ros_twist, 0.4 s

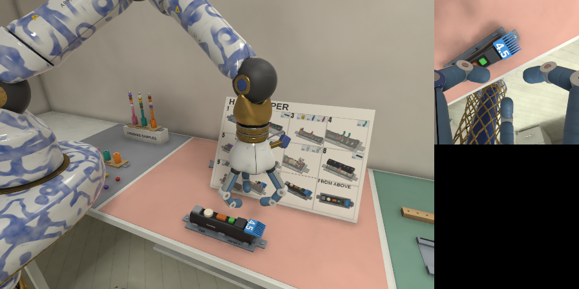R 247 -425 135, 0 0 -100, -87 -48 0, 45, tips 0 -31 133, 26 15 133, -26 15 133. Base. Camera -145 -545 467, 81 40 -44, 43 -90 -2

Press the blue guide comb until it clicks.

twist: {linear: {x: -0.006, y: -0.001, z: 0.027}, angular: {x: 0.00, y: 0.00, z: 0.00}}
gripper: {position: 0.044}
thumb: {thumb_x: 0.000, thumb_y: 0.000, thumb_z: 0.000}
index: {index_x: 0.000, index_y: 0.000, index_z: 0.000}
middle: {middle_x: 0.000, middle_y: 0.000, middle_z: 0.000}
cmd_vel: {linear: {x: 0.000, y: 0.000}, angular: {z: 0.000}}
